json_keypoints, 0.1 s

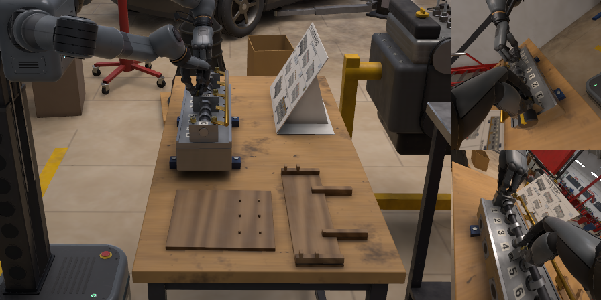R 518 -63 184, 4 5 -100, 73 68 6, 4, tips 16 38 122, 25 59 123, 6 57 124, -14 43 56. L 519 149 185, 0 -7 -100, -8 99 -7, 4, tips 17 -37 123, 25 -59 124, 6 -58 124, -14 -43 57. Base. Camera 618 -1826 865, 0 89 -45, 100 1 0
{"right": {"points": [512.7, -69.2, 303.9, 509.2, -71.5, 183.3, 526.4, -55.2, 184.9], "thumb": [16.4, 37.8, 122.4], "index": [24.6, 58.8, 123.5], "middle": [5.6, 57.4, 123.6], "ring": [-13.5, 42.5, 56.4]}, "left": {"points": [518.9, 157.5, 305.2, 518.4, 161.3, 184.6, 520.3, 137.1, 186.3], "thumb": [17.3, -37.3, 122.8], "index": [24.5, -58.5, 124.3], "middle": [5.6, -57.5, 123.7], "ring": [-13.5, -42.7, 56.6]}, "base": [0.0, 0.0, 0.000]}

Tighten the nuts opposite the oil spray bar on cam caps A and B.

{"right": {"points": [510.4, -64.0, 304.7, 508.9, -64.6, 184.3, 527.3, -56.7, 185.7], "thumb": [20.4, 57.8, 115.4], "index": [23.6, 48.8, 120.5], "middle": [5.6, 48.4, 119.6], "ring": [-13.4, 42.6, 56.3]}, "left": {"points": [522.1, 157.0, 305.9, 522.4, 158.6, 185.5, 515.3, 139.9, 186.9], "thumb": [18.5, -53.3, 116.6], "index": [23.5, -49.4, 121.1], "middle": [5.6, -48.2, 119.5], "ring": [-13.4, -42.8, 56.5]}}
